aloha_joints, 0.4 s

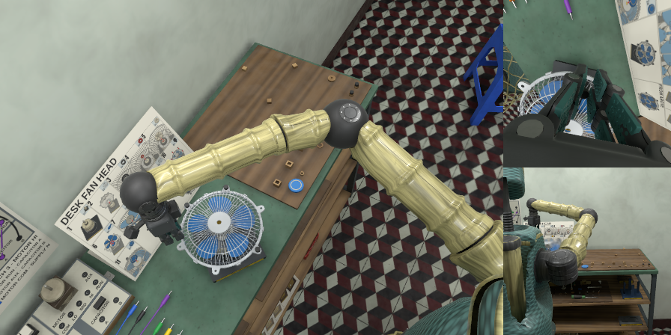R joints 104 6 91 77 -77 -96 5, 758 196 212, -1 -1 -100, 92 -39 0, 12. Torso joints 559. Base. Camera 246 274 1201, 43 -30 -85, -71 -70 -11
[1.821, 0.111, 1.591, 1.346, -1.337, -1.683, 0.083, 0.11, 0.559, 0.000, 0.000, 0.000]

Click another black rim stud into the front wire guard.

[1.792, 0.065, 1.577, 1.322, -1.362, -1.652, 0.048, 0.00, 0.560, 0.000, 0.000, 0.000]
